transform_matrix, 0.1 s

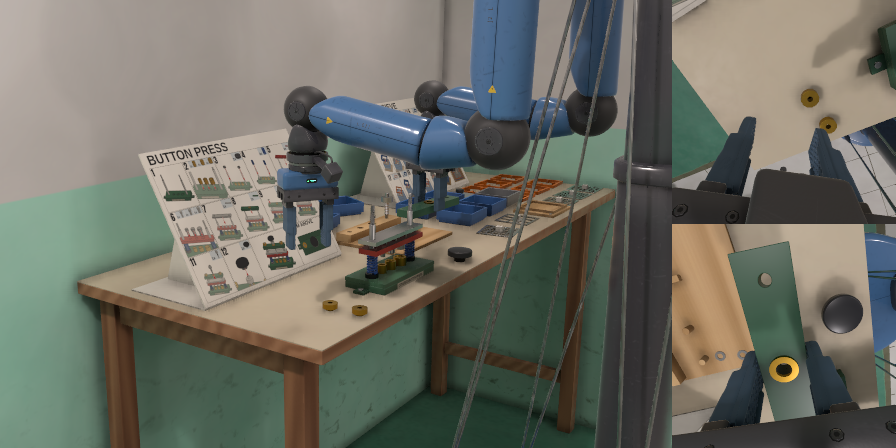R 378 -178 115, 0 -1 -100, -99 11 0, 40. L 387 259 132, 0 0 -100, -62 -78 0, 52. Base. Camera -395 1359 502, 53 -81 -25, -83 -55 0
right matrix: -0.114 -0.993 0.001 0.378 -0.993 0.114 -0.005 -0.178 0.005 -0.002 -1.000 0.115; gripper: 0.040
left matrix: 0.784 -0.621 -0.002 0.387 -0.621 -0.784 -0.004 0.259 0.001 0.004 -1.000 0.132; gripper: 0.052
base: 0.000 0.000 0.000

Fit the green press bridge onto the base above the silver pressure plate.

right matrix: -0.115 -0.993 0.002 0.389 -0.993 0.115 -0.002 -0.139 0.002 -0.002 -1.000 0.155; gripper: 0.029
left matrix: 0.784 -0.621 -0.002 0.387 -0.621 -0.784 -0.004 0.259 0.001 0.005 -1.000 0.132
